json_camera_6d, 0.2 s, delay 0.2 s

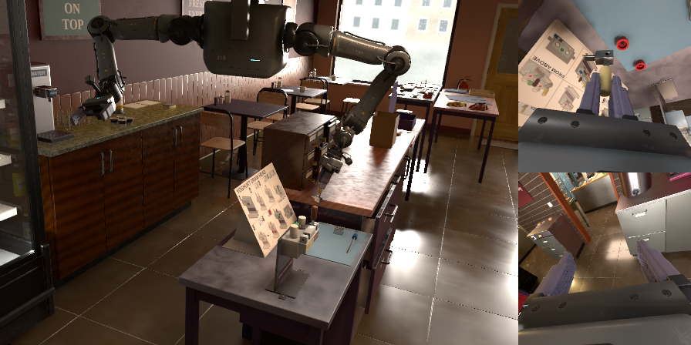R -562 -180 1552, -7 53 -84, -98 12 16, 94. L 252 50 1924, -41 90 17, 33 32 -89, 18. Base. Camera 860, 6 -95 -32
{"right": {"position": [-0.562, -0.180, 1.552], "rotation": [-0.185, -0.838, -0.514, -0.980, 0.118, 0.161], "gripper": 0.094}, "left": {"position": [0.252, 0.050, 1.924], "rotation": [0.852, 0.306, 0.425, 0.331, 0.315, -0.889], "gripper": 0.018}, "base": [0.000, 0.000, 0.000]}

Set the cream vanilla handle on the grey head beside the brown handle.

{"right": {"position": [-0.562, -0.180, 1.552], "rotation": [-0.185, -0.838, -0.514, -0.980, 0.117, 0.162], "gripper": 0.094}, "left": {"position": [0.270, 0.009, 1.816], "rotation": [0.802, 0.266, 0.535, 0.454, 0.310, -0.835], "gripper": 0.000}, "base": [0.000, 0.000, 0.000]}
